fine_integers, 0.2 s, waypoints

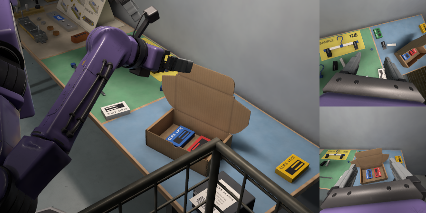R 458 -257 1184, 79 36 -50, 45 -89 7, 94. L 512 178 1124, 52 -11 -85, -20 -98 0, 68. Base. Camera 149 -969 1632, 29 74 -60, 93 -36 1
45776,-25671,118377,-24919,-6518,-14698,9400,51197,17839,112448,29530,-3018,8427,6762,0,0,0

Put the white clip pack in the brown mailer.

46675,-24506,119084,-25162,-6298,-14495,8400,51186,17832,112454,29533,-3018,8428,6762,0,0,4
